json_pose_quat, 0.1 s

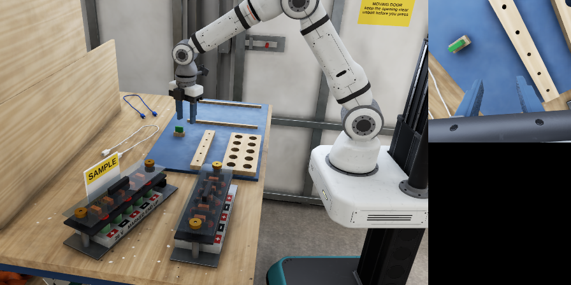R 597 -135 124, -1 0 -100, -79 62 1, 46. Camera 550 1066 667, -4 -88 -47, -100 3 2
{"arm": {"position": [0.597, -0.135, 0.124], "rotation": [0.002, 0.438, -0.899, -0.002], "gripper": 0.046}}

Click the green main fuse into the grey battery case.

{"arm": {"position": [0.607, -0.164, 0.121], "rotation": [0.001, 0.509, -0.861, 0.001]}}
